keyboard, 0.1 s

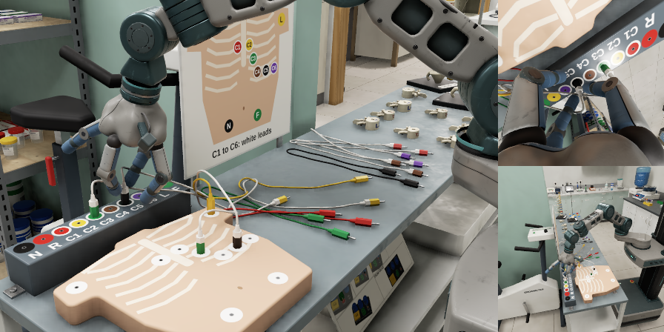R -211 367 806, -27 96 11, -87 -29 40, 147, tips 0 -47 158, 18 0 157, 0 118 143, -18 0 158. Base. Camera 459, 0 39 92, 100 0 0

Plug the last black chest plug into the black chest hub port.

> r13
